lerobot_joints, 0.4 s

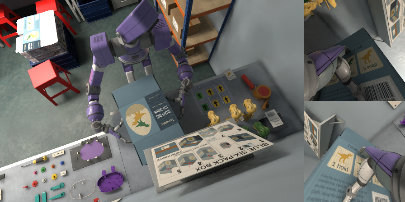R joints 44 36 -7 79 117 -62 18, 542 -192 970, -12 99 0, 98 12 -17, 96, tips 16 -37 106, 21 130 107, 3 130 109, -13 131 104. L joints 24 31 -5 110 91 -36 40, 501 115 967, 15 -99 0, -97 -14 17, 96, tips 15 36 106, 21 -130 107, 4 -130 108, -13 -130 105. Torso joints 436. Base. Camera 820 -30 2097, -35 3 -94, 30 95 -8
{"right_j1.pos": 44.1, "right_j2.pos": 36.4, "right_j3.pos": -7.0, "right_j4.pos": 79.0, "right_j5.pos": 117.0, "right_j6.pos": -62.2, "right_j7.pos": 17.5, "right_grip.pos": 100, "right_thumb_x.pos": 15.5, "right_thumb_y.pos": -36.6, "right_thumb_z.pos": 105.8, "right_index_x.pos": 21.1, "right_index_y.pos": 129.6, "right_index_z.pos": 107.3, "right_middle_x.pos": 3.5, "right_middle_y.pos": 129.8, "right_middle_z.pos": 108.7, "right_ring_x.pos": -12.8, "right_ring_y.pos": 130.5, "right_ring_z.pos": 104.2, "left_j1.pos": 24.2, "left_j2.pos": 30.7, "left_j3.pos": -5.1, "left_j4.pos": 109.6, "left_j5.pos": 91.1, "left_j6.pos": -35.7, "left_j7.pos": 40.2, "left_grip.pos": 100, "left_thumb_x.pos": 15.3, "left_thumb_y.pos": 36.2, "left_thumb_z.pos": 105.9, "left_index_x.pos": 21.3, "left_index_y.pos": -129.9, "left_index_z.pos": 107.1, "left_middle_x.pos": 4.0, "left_middle_y.pos": -130.4, "left_middle_z.pos": 108.3, "left_ring_x.pos": -12.8, "left_ring_y.pos": -130.5, "left_ring_z.pos": 104.5, "t1.pos": 435.5, "forward.pos": 0.0, "left.pos": 0.0, "turn_left.pos": 0.0}

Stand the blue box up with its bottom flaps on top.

{"right_j1.pos": 43.6, "right_j2.pos": 35.5, "right_j3.pos": -7.3, "right_j4.pos": 78.7, "right_j5.pos": 116.6, "right_j6.pos": -61.8, "right_j7.pos": 16.7, "right_grip.pos": 100, "right_thumb_x.pos": 15.5, "right_thumb_y.pos": -36.5, "right_thumb_z.pos": 105.9, "right_index_x.pos": 20.8, "right_index_y.pos": 130.4, "right_index_z.pos": 107.0, "right_middle_x.pos": 4.4, "right_middle_y.pos": 129.9, "right_middle_z.pos": 108.7, "right_ring_x.pos": -12.9, "right_ring_y.pos": 130.5, "right_ring_z.pos": 104.1, "left_j1.pos": 25.1, "left_j2.pos": 29.3, "left_j3.pos": -7.2, "left_j4.pos": 109.3, "left_j5.pos": 88.5, "left_j6.pos": -34.6, "left_j7.pos": 41.2, "left_grip.pos": 100, "left_thumb_x.pos": 15.7, "left_thumb_y.pos": 36.4, "left_thumb_z.pos": 106.5, "left_index_x.pos": 21.2, "left_index_y.pos": -129.8, "left_index_z.pos": 107.2, "left_middle_x.pos": 3.9, "left_middle_y.pos": -130.4, "left_middle_z.pos": 108.2, "left_ring_x.pos": -12.9, "left_ring_y.pos": -130.7, "left_ring_z.pos": 104.4, "t1.pos": 435.5, "forward.pos": 0.1, "left.pos": 0.1, "turn_left.pos": 0.0}
